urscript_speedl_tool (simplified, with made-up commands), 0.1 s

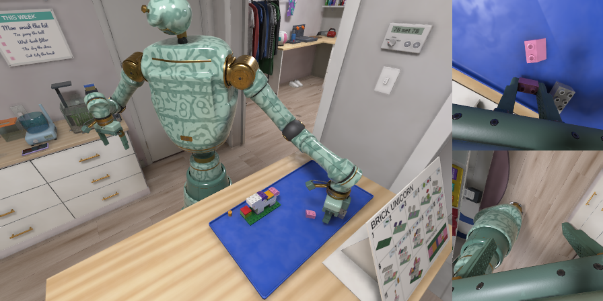R -538 538 796, 1 100 3, -95 0 32, 110. L 348 647 457, 1 100 -1, 55 0 84, 30. Base. Camera 686, -2 60 80, 100 3 0

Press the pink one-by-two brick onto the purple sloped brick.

right: speedl(in_tool([0.000, 0.000, 0.000, 0.00, 0.00, 0.00]), a=5)
right: rq_move(0)
left: speedl(in_tool([0.000, -0.010, -0.226, 0.00, 0.00, 0.00]), a=5)
left: rq_move(255)
set_base([0.000, 0.000, 0.00])
